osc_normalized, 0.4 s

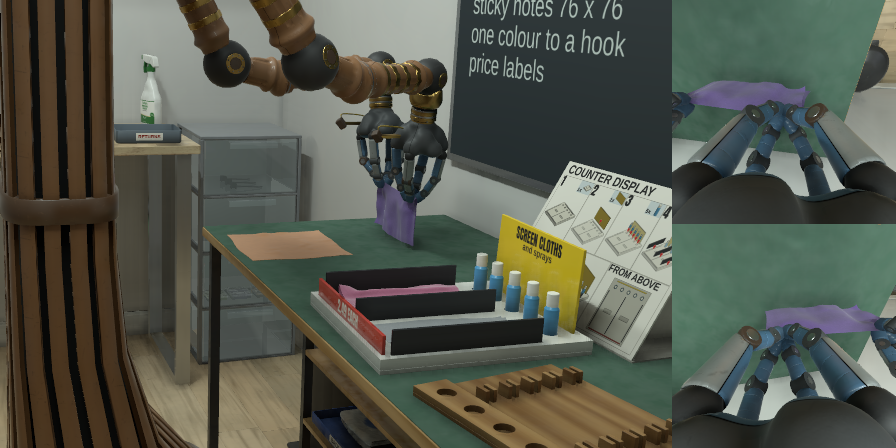R 693 69 133, 0 18 -98, 71 70 13, 0, tips 0 -11 180, 11 -3 182, -1 7 182, -12 0 180. L 695 252 132, 0 -17 -98, -70 70 -13, 0, tips 0 8 179, 11 0 181, -1 -11 182, -12 -3 179. Base. Camera -241 -1868 548, 35 91 -23, 94 -35 4

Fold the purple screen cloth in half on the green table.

[-0.007, 0.007, 0.064, -0.007, -0.002, -0.013, 1.00, 0.000, 0.000, 0.000, 0.000, 0.000, 0.000, 0.000, 0.000, 0.000, 0.000, 0.000, 0.000, -0.012, 0.005, 0.068, 0.000, 0.000, 0.000, 1.00, 0.000, 0.000, 0.000, 0.000, 0.000, 0.000, 0.000, 0.000, 0.000, 0.000, 0.000, 0.000, 0.000, 0.000, 0.000]
